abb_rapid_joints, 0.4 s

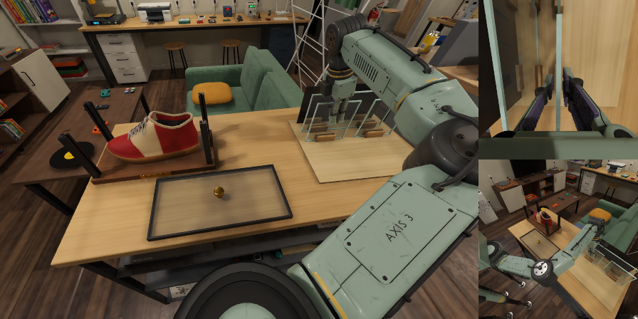R joints 58 109 -86 74 93 -100 -88, 797 -252 106, 6 -25 -97, -97 -23 0, 15. Torso joints 618. Base. Head 6 47. Camera 235 8 467, 68 7 -73, 10 -100 0
MoveAbsJ [57.9,109.4,-86.2,73.8,92.7,-99.7,-87.7], vmax, fine, tool0;
g_MoveTo 15.4;
Set_torso [617.8];
Set_base [0.0,0.0,0.0];
Set_head [5.7,46.7];

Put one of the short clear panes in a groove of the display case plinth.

MoveAbsJ [57.9,109.3,-86.2,73.9,92.7,-99.7,-87.7], vmax, fine, tool0;
g_MoveTo 0.5;
Set_base [-0.1,0.1,0.0];
